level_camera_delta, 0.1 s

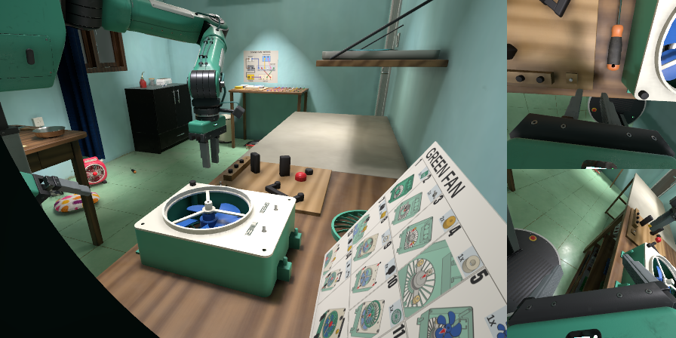R -397 290 512, 28 57 77, 78 -61 17, 110. L -123 275 751, 1 100 0, -45 1 -89, 32. Base. Camera 1153, 0 37 93, 100 1 0

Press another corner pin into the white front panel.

R500500500 L518508548500497500500 B500500500
